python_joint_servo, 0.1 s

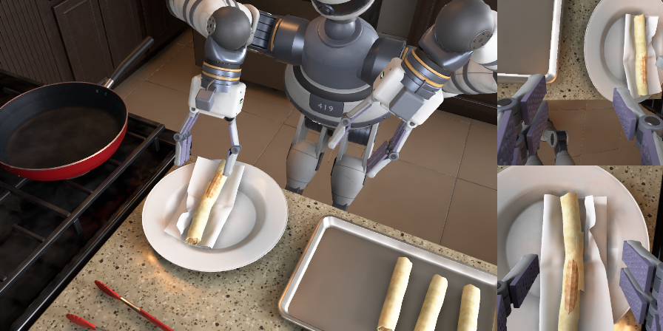R joints 151 16 76 70 105 85 41, 549 -78 1032, 43 0 -90, 17 -98 9, 74. L joints 155 35 83 66 -54 -94 48, 493 167 1112, 26 -39 -89, 11 -90 42, 60. Torso joints 376. Camera 1048 256 1606, -64 -32 -70, -45 89 0
right.servo_j([2.640, 0.275, 1.325, 1.224, 1.835, 1.477, 0.715])
right.gripper.move(0.074)
left.servo_j([2.713, 0.617, 1.448, 1.149, -0.951, -1.635, 0.830])
left.gripper.move(0.060)
torso.move(0.376)

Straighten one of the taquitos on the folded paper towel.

right.servo_j([2.545, 0.183, 1.310, 1.036, 1.913, 1.579, 0.629])
right.gripper.move(0.046)
